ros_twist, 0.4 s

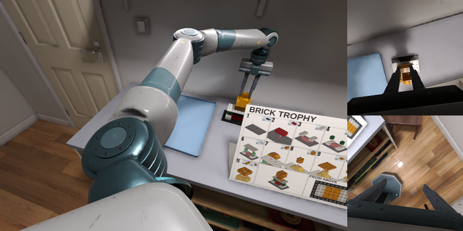R 440 -280 246, 0 0 -100, 0 -100 0, 128. L 679 556 159, 0 0 -100, 69 -72 0, 30. Base. Head 68 41. Camera 86 78 592, 28 70 -66, 93 -38 0

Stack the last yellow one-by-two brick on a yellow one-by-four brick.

right_twist: {linear: {x: 0.002, y: 0.001, z: 0.000}, angular: {x: 0.00, y: 0.00, z: 0.00}}
right_gripper: {position: 0.128}
left_twist: {linear: {x: 0.001, y: 0.001, z: 0.026}, angular: {x: 0.00, y: 0.00, z: 0.01}}
left_gripper: {position: 0.000}
cmd_vel: {linear: {x: 0.000, y: 0.000}, angular: {z: 0.000}}
head: {pan: 0.00, tilt: 0.00}
